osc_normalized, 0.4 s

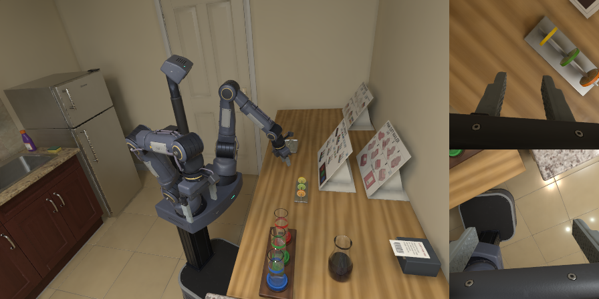R 402 -366 433, 0 0 -100, 0 -100 0, 110. L 354 358 173, 14 29 -95, 85 -52 -3, 40. Base. Camera 908 -803 991, -57 67 -48, 80 59 -13

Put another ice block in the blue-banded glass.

[0.000, 0.000, 0.000, 0.000, 0.000, 0.000, -1.00, -0.217, 0.553, -0.081, 0.023, -0.016, 0.185, 0.27, 0.000, 0.000, 0.000]
